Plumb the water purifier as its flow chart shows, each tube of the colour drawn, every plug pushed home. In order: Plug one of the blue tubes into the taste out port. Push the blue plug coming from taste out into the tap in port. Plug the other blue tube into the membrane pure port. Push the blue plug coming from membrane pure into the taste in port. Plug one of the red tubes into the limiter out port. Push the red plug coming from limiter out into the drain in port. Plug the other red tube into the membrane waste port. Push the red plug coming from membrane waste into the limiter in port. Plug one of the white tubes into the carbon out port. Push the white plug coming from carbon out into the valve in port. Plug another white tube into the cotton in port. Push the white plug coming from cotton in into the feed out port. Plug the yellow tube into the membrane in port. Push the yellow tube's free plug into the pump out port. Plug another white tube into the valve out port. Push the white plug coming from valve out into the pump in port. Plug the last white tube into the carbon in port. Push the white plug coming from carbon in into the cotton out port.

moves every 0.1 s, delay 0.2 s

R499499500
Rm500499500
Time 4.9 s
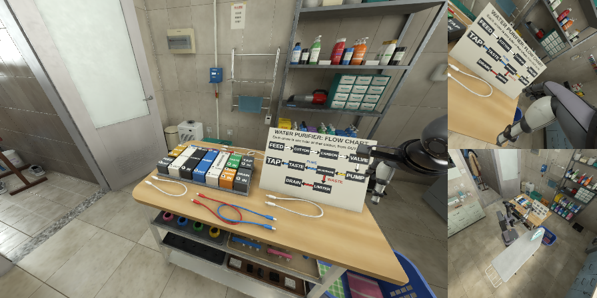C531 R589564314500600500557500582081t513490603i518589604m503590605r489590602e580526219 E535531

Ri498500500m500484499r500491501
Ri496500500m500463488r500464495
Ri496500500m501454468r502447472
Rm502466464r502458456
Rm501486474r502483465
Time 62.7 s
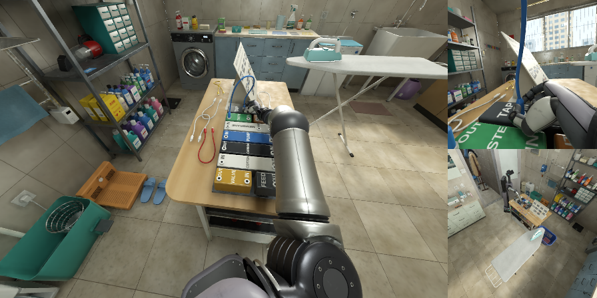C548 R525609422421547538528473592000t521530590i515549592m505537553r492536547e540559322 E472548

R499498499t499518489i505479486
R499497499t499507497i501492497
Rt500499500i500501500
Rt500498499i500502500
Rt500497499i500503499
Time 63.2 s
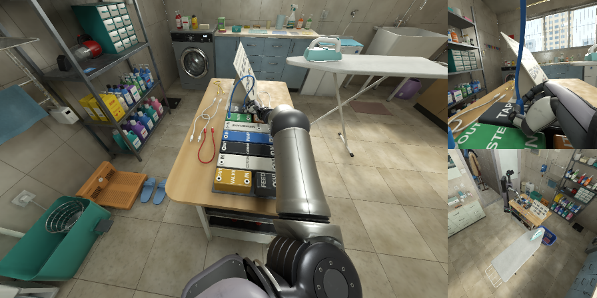C548 R525608421421547538528473592002t520529590i515549593m505537553r492536547e540558321 E472548

Rt500496499i499503499
Rt497494500i499506499m500499504r500499504
Rt496496501i500504500m500499506
Rt496498501i500502500m500499507r500499505
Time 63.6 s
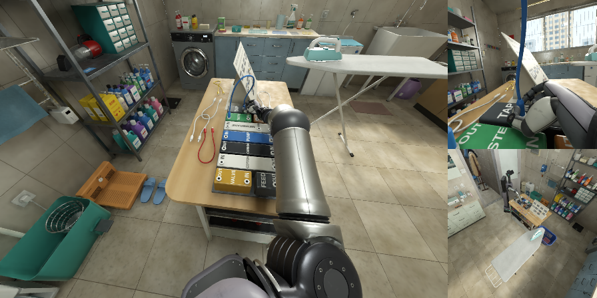C548 R525608421421547538528473592008t520526589i515554592m505537553r492536547e540558321 E472548

Rt497500501m500500505r500499504
R501498498t498498501i500501500m500500503r500499504
R505496497t498498500
R511493495m500500501
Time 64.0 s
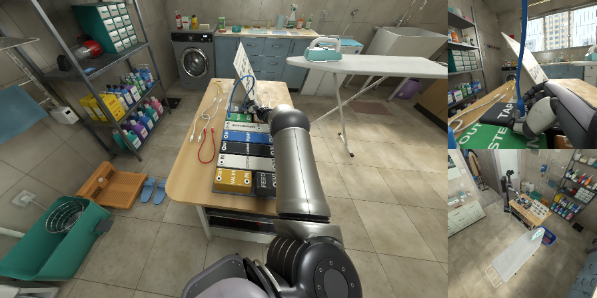C548 R525608421421547538528473592011t516523590i514557592m505536561r492534553e540558321 E472548

R519489493
R525485491
R525486491
R520488492
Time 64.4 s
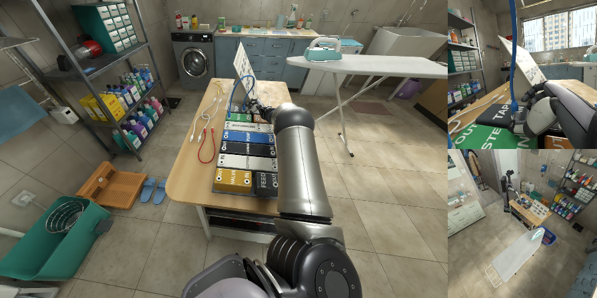C548 R529606420421547538528473592014t514521590i514558592m505536562r492534555e542556321 E472548

R511493495
hold
hold
hold
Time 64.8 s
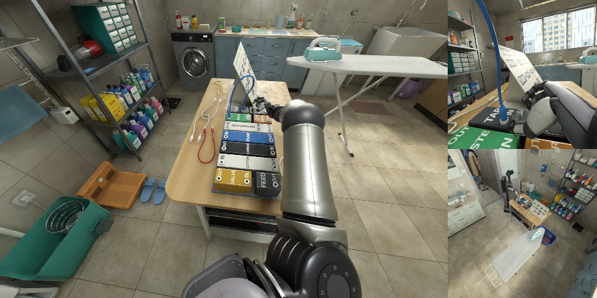C548 R536602418421547538528473592014t514521590i514558592m505536562r492534555e545552319 E472548

R500498499
R500494499e504496499
R500486499e504488499
R499477499e503480499
R499469499e501474499
R499470499e500474499
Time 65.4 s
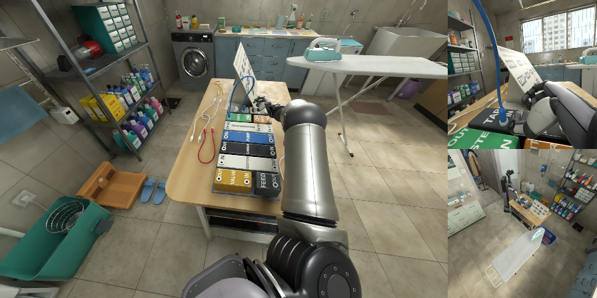C548 R536602418421547538528473592014t514521590i514558592m505536562r492534555e546552319 E472548

R499472499e500475500
R499475499e500476500
R499475499e500476500
R500475499e500476500
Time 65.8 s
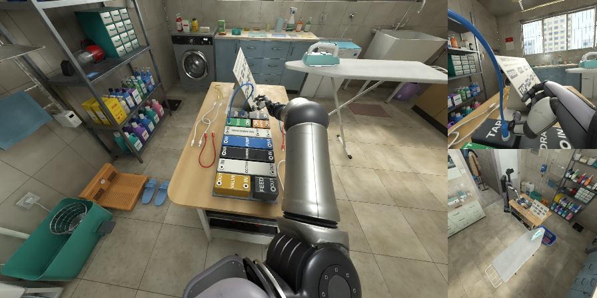C548 R536600418421547538528473592014t514521590i514558592m505536562r492534555e546551318 E472548

R500475499e500476501
R500480499e501479502
R499488498e501487501
R499495498
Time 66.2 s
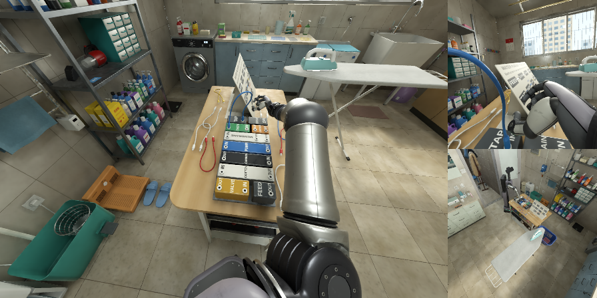C548 R536601418421547538528473592014t514521590i514558592m505536562r492534555e546551319 E472548

hold
hold
hold
hold
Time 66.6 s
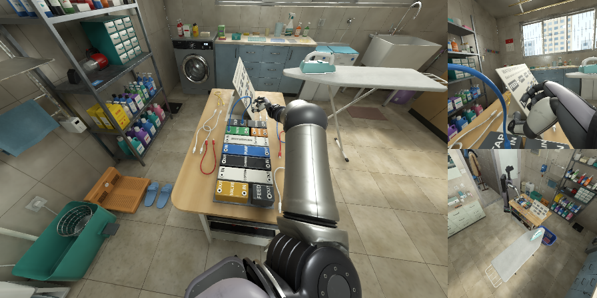C548 R536602418421547538528473592014t514521590i514558592m505536562r492534555e546552319 E472548

hold
B498495493
B496487481
R502499499 B492478467
B489469454
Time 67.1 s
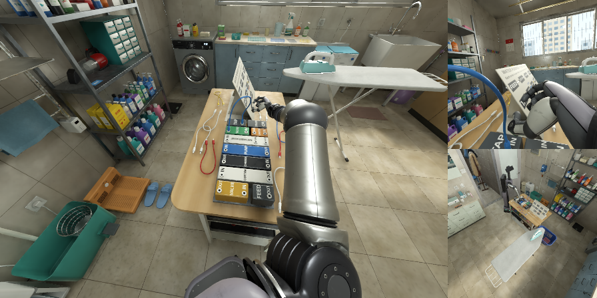C548 R536602418421548538528473592014t514521590i514558592m505536562r492534555e547552319 E472548

B485461442
B483455433
B481451426
B480449422
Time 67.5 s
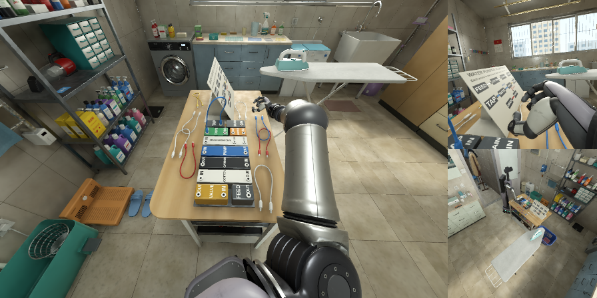C548 R536602418421548538528473592014t514521590i514558592m505536562r492534555e547552319 E472548

B479448420
B479449421
B481451425
B483456432
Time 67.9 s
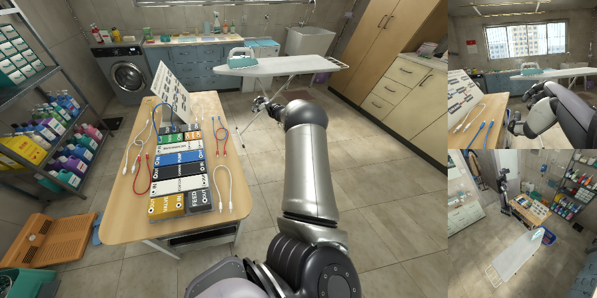C548 R536602418421547538528473592014t514521590i514558592m505536562r492534555e547552318 E472548

B485462442
B488469453
B492477466
B496486479
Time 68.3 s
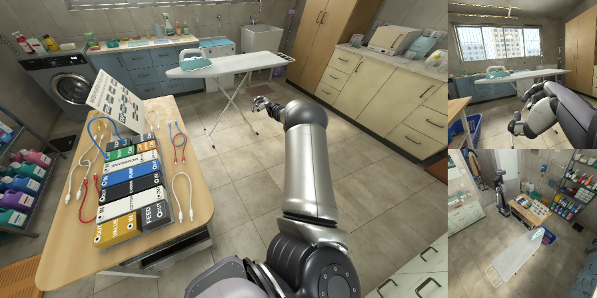C548 R535602418421547538528473592014t514521590i514558592m505536562r492534555e546552318 E472548

B498494493
B500497504
B500493513
B501487521
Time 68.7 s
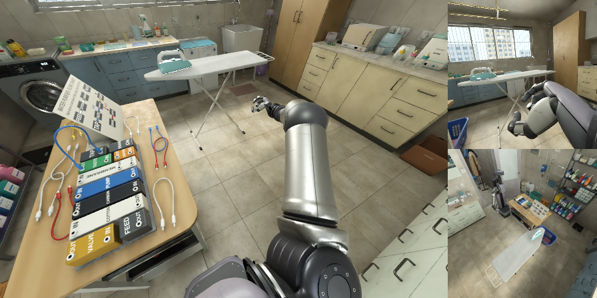C548 R535602418421547538528473592014t514521590i514558592m505536562r492534555e545552319 E472548

B500482528
B501478535
B501473542
B502468549
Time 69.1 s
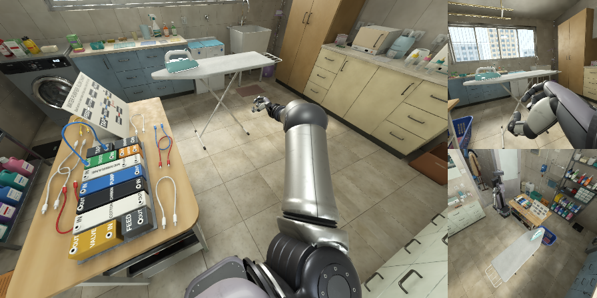C548 R536602418421547538528473592014t514521590i514558592m505536562r492534555e547552319 E472548

B502464555
B502461560
B502458566
B503454571
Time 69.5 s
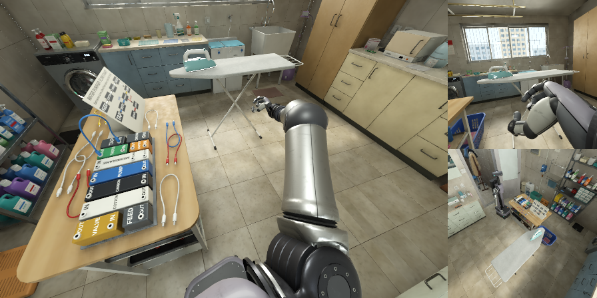C548 R536602418421547538528473592014t514521590i514558592m505536562r492534555e547552319 E472548

B503451576
B504449580
B504447583
B504445585
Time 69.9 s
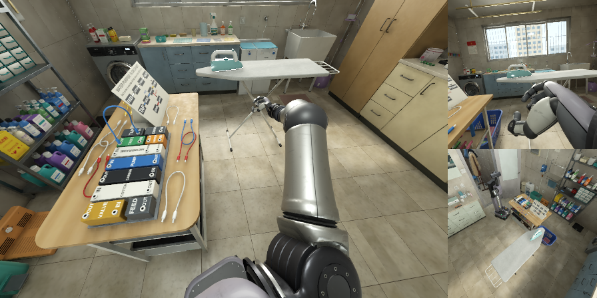C548 R536602418421547538528473592014t514521590i514558592m505536562r492534555e547552319 E472548

B504444587
B505443589
B505443590
B505442590
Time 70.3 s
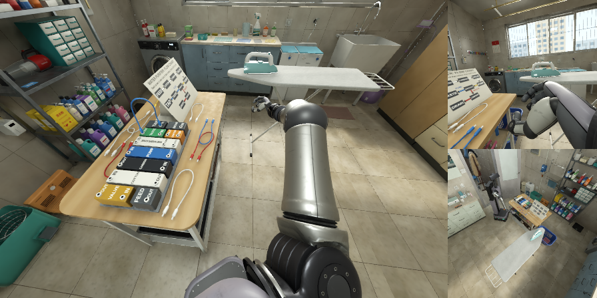C548 R536602418421547538528473592014t514521590i514558592m505536562r492534555e546552319 E472548

B505443589
B505444587
B504445585
B504447583
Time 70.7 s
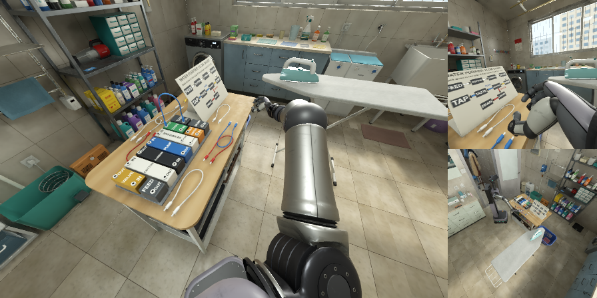C548 R536602418421547538528473592014t514521590i514558592m505536562r492534555e546552319 E472548

B504449580
B504451576
B503454571
B502457567
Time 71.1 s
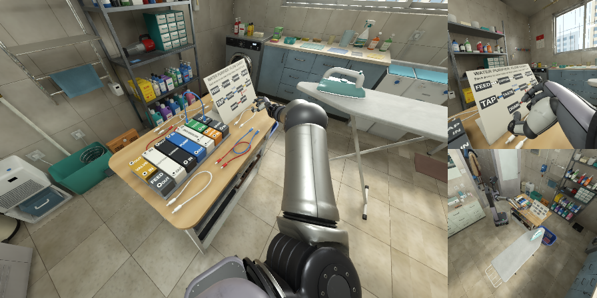C548 R536602418421547538528473592014t514521590i514558592m505536562r492534555e546552319 E472548

B502461561
B502465555
B502469549
B501473543
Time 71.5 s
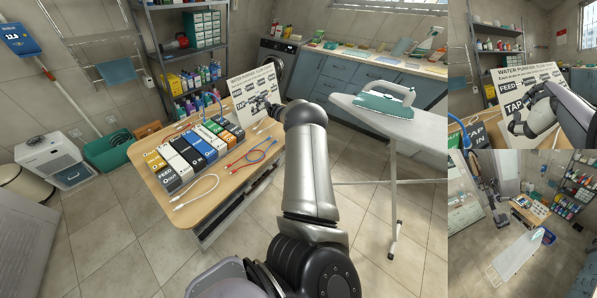C548 R536602418421547538528473592014t514521590i514558592m505536562r492534555e546552319 E472548

B500477535
B500482528
B500487521
B500492513
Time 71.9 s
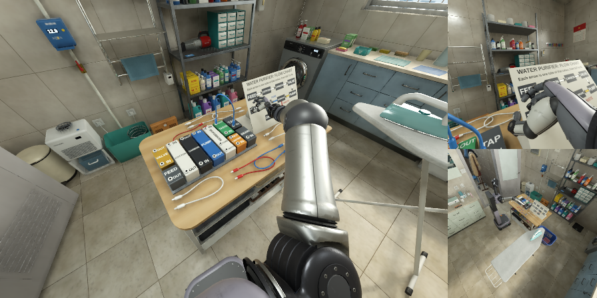C548 R536602418421547538528473592014t514521590i514558592m505536562r492534555e546552318 E472548

hold
hold
hold
R501491498
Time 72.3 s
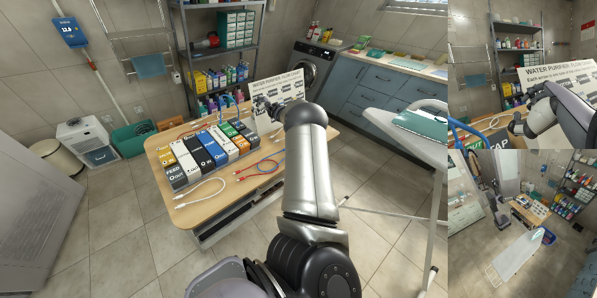C548 R536602418421547538528473592014t514521590i514558592m505536562r492534555e546552318 E472548

R502481497500500499500
R504464496499499498500
R506450494499499497500
R508441493498498497500
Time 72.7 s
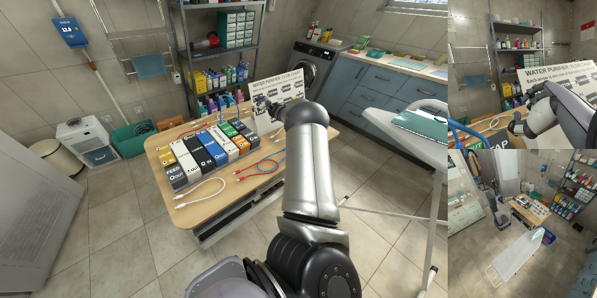C548 R536600418421548538528473592014t514521590i514558592m505536562r492534555e546551318 E472548

R509439492498498496500
R512448490497497493500
R514459488496496489500
R518475486495494485500
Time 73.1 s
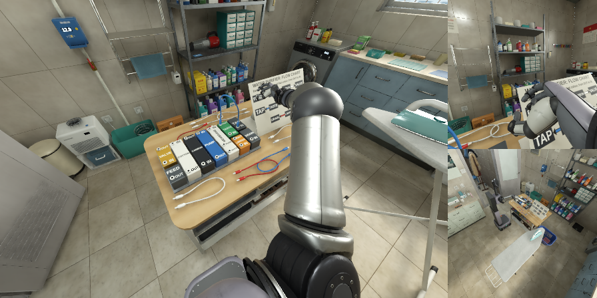C548 R539583416422551536525474593014t514521590i514558592m505536562r492534555e546540314 E472548

R520486485494492482500
R521494484494491480500
R521497484494491479500
R521497484495491479500
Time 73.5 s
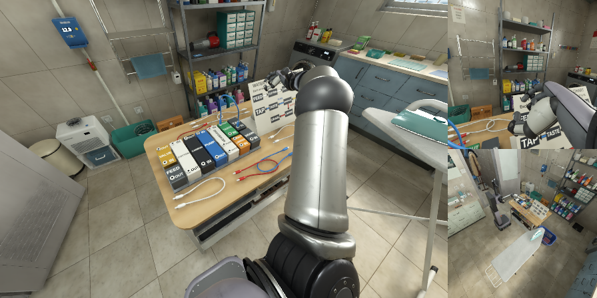C548 R545572412429564528516475596014t514521590i514558592m505536562r492534555e545535311 E472548

R521497483495491479500
R521497483496491479500
R521498483497491479500
R521498482498491478500
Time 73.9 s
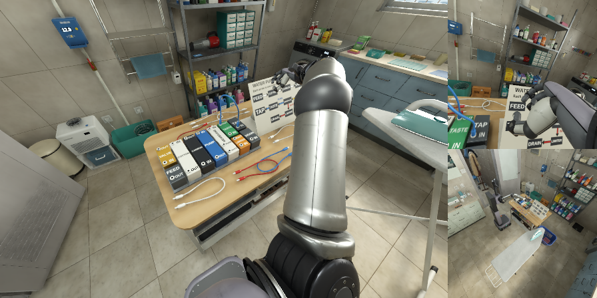C548 R553572406445582516500480598014t514521590i514558592m505536562r492534555e544535311 E472548

R522498482499491478500
R522498481500491478500
R523498481500492478500
R523498480501492479500
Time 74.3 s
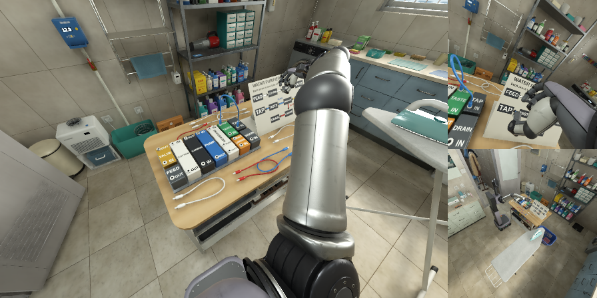C548 R561572400466594509485485598014t514521590i514558592m505536562r492534555e544533310 E472548

R523498480501491478500
R523498479502491478500
R523500480503491478500e494485489
R522503480504492480500e494485488
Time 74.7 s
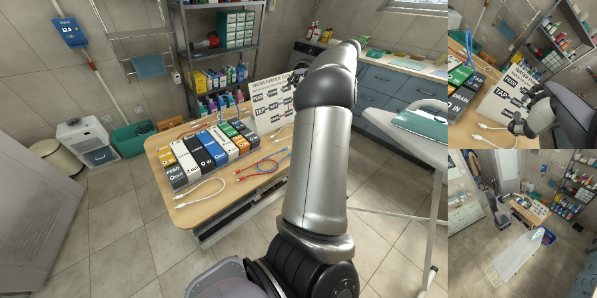C548 R570572394490599508472489595014t514521590i514558592m505536562r492534555e542530308 E472548

R521508481504492482500e495487489
R518521484504494485500e497492493
R514534487503495489500e501497496
R511550490502497493500e506503501
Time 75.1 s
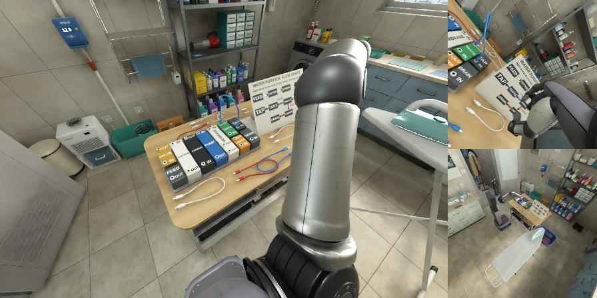C548 R579573388513598512460494591014t514521590i514558592m505536562r492534555e539525304 E472548

R509560492e512508506
R508565493500499497500e517512508
R507566494
R506566493500499498500
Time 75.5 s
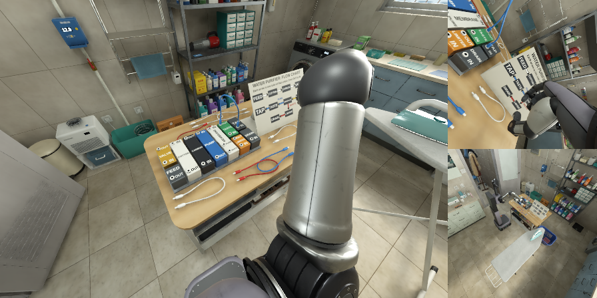C548 R584588384522596516455495589014t514521590i514558592m505536562r492534555e541525304 E472548

R506566493501500498500
R506566493501500498500
R507566493501499498500e533528509
R507564494501499498500e534532508
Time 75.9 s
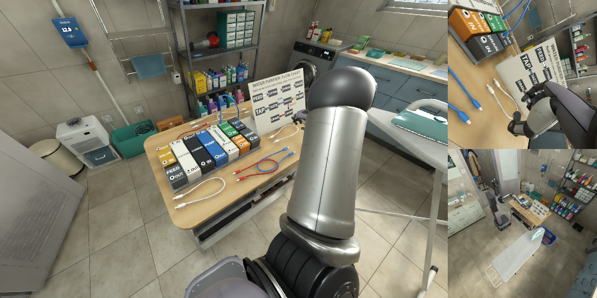C548 R586611382524596517454496589014t514521590i514558592m505536562r492534555e548530307 E472548

R507560494e532533506
R505548495
R503534496501500499500
R501517498
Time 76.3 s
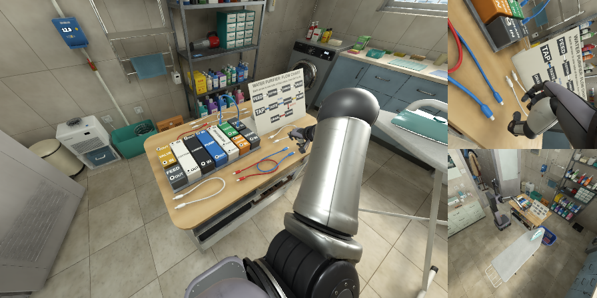C548 R589633380526595517454496589014t514521590i514558592m505536562r492534555e558541310 E472548

hold
hold
hold
hold
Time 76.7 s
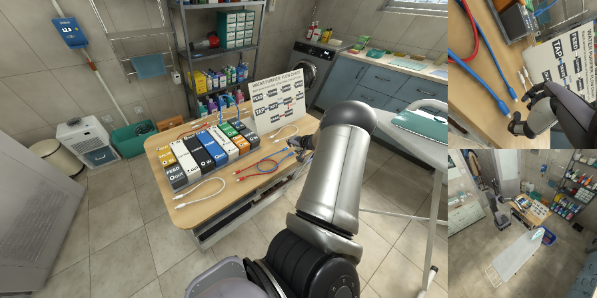C548 R590643380527595518454496589014t514521590i514558592m505536562r492534555e563546311 E472548

hold
R499500500
hold
hold
R499499500
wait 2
R498505497500500499500
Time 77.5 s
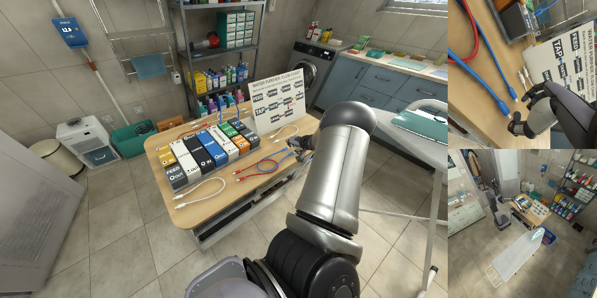C548 R590643380527595518454496589014t514521590i514558592m505536562r492534555e563547311 E472548

R497512495501500497500
R496519493
R496521493502501497500
R498518495
R499512497
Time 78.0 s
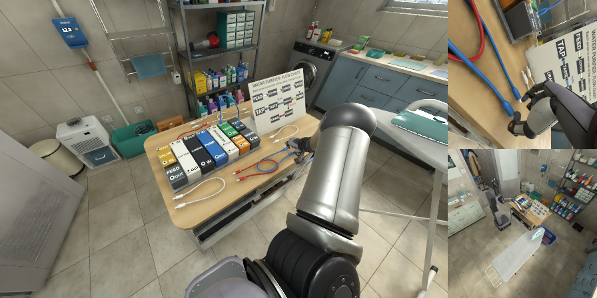C548 R589646379529594519454497589014t514521590i514558592m505536562r492534555e564548311 E472548

R499506499
hold
hold
Rt500504500i500496500
